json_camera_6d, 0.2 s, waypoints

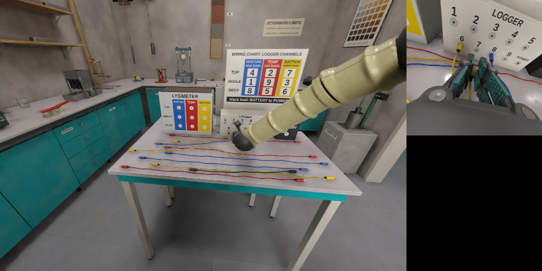R 193 2 857, 11 -9 99, 99 5 -10, 12. Base. Camera 1318, 0 -88 -47
{"arm": {"position": [0.193, 0.002, 0.857], "rotation": [0.036, -0.995, -0.090, 0.993, 0.045, -0.105], "gripper": 0.012}, "base": [0.000, 0.000, 0.000]}

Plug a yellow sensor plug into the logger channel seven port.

{"arm": {"position": [0.193, 0.003, 0.859], "rotation": [0.037, -0.995, -0.093, 0.993, 0.048, -0.110], "gripper": 0.000}, "base": [0.000, 0.000, 0.001]}
